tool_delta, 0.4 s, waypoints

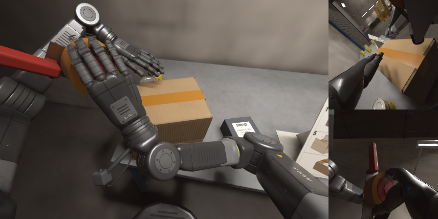R -147 191 258, -53 1 85, -16 -98 -9, 96, tips 15 -9 123, 22 108 121, 5 108 125, -14 103 121, -37 93 108. L -108 347 445, 17 98 -5, -94 18 29, 29, tips 56 -104 74, 27 -144 97, 4 -153 102, -18 -146 97, -40 -123 85. Base. Head 5 47. Camera 598, 0 77 64, 100 0 0

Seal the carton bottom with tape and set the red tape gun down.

R383519503494511470491t497522502i499489503m501486501r501493502l500500500 L499499500500500500499t499500500i499500501m500500500r501500500l500500500 B500500500
